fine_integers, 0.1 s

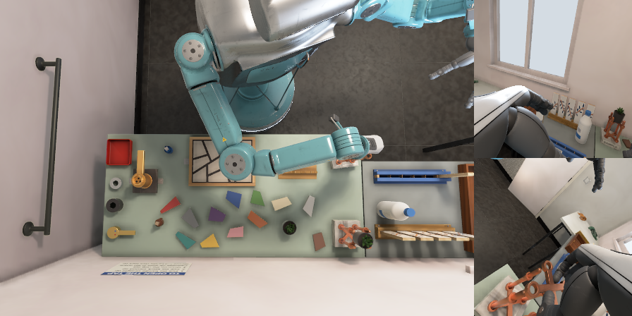R 507 136 168, 11 -2 -99, 21 98 0, 9, tips 18 30 107, 18 62 108, 6 45 63. L 440 375 307, 38 -69 -62, -91 -41 -11, 96, tips 15 12 123, 21 -106 124, 4 -106 125. Base. Camera 496 -254 1111, -10 3 -99, 35 94 -1
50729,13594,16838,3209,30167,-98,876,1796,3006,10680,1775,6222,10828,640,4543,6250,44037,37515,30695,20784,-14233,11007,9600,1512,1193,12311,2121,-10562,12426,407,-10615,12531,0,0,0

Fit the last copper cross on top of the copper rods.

50712,13589,16236,2950,30299,-180,0,1787,3450,10425,1889,5588,10552,642,4546,6241,44032,37506,30699,20783,-14232,11008,9600,1510,1192,12311,2122,-10561,12426,407,-10613,12531,-2,-22,-4
